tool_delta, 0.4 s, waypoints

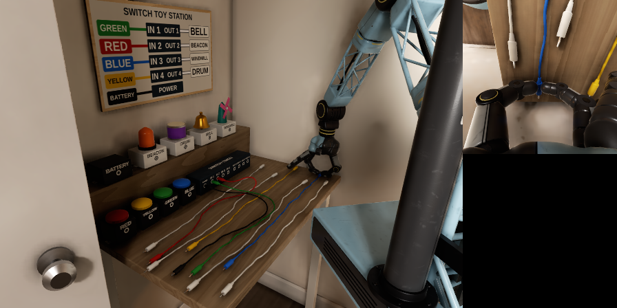R 370 520 1135, -2 100 7, -83 -6 56, 4, tips 0 -16 159, 30 125 157, 0 12 161, -30 124 157. Base. Camera 528, 0 35 94, 100 0 0

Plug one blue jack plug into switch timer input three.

R500500491500500500496t500524482i500489510m500464468r500489509 B500500500
